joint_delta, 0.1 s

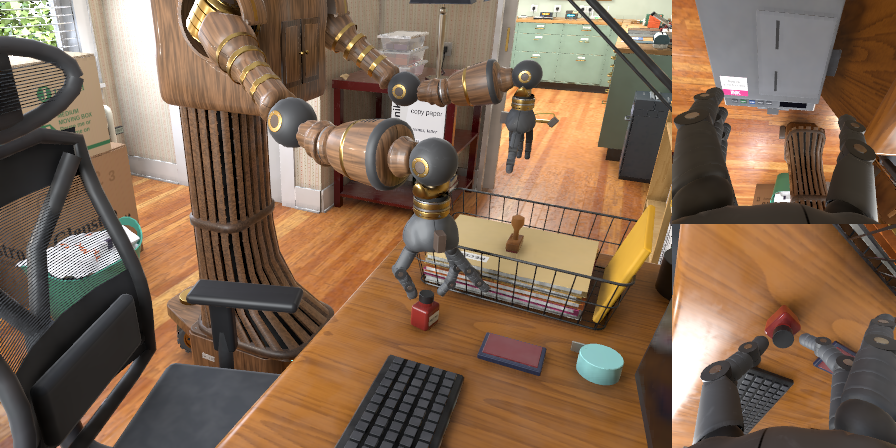R joints 52 23 40 15 -94 -53, 683 -481 76, 3 2 -100, 81 58 3, 35, tips 0 -27 145, 23 97 134, 0 26 147, -23 96 135. L joints 49 0 57 0 -106 90, 699 237 108, 0 0 -100, 0 -100 0, 126, tips 0 76 145, 23 -74 147, 0 -74 147, -23 -74 147. Torso joints 735. Camera 906 -1274 572, -41 81 -42, 89 45 0

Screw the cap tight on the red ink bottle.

R500500499500502500499t500500500i500504496m500500500r500504496 L500500497500501500500
